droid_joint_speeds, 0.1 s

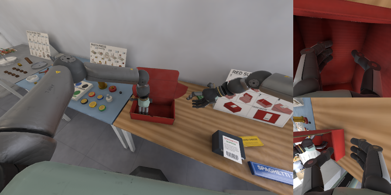R joints 101 60 -113 97 -42 29 -130, 576 -226 136, 13 64 -76, -2 -76 -65, 45, tips 0 -32 145, 23 30 147, 0 30 147, -23 30 146. L joints 93 21 -110 94 -68 -7 -19, 557 83 26, 16 -1 -99, 99 -2 16, 50, tips 0 34 145, 23 -33 147, 0 -33 147, -23 -33 147. Torso joints 682. Base. Camera 128 8 627, 66 10 -74, 14 -99 0

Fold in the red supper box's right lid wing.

[-0.26, -0.79, -0.11, -1.52, 0.07, 1.25, -0.49, 0.65, 0.000, 0.000, 0.000, 0.000, 0.000, 0.000, 0.000, 0.000, 0.000, 0.000, 0.000, 0.000, 0.00, 0.00, 0.00, 0.02, 0.00, -0.01, 0.01, 0.56, 0.000, 0.000, 0.000, 0.000, 0.000, 0.000, 0.000, 0.000, 0.000, 0.000, 0.000, 0.000, 0.000, 0.000, 0.000, 0.00]
